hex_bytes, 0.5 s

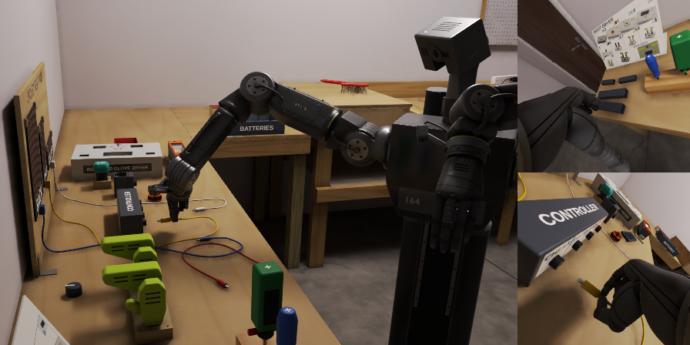R -221 591 1362, 0 100 1, -28 -1 96, 0, tips 14 32 90, 16 46 92, 6 38 53, -9 35 47, -18 35 43. L 299 326 745, 0 100 0, 45 0 89, 81, tips 13 10 103, 18 -89 104, 3 -90 105, -11 -90 102, -24 -88 86. Base. Camera 628, 1 31 95, 100 -3 0

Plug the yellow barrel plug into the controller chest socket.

9277F882A80F85781DFFF800800800800800800800800800800800800800800800800800800800800800000800800800800800800800800800800800800800800800800800800
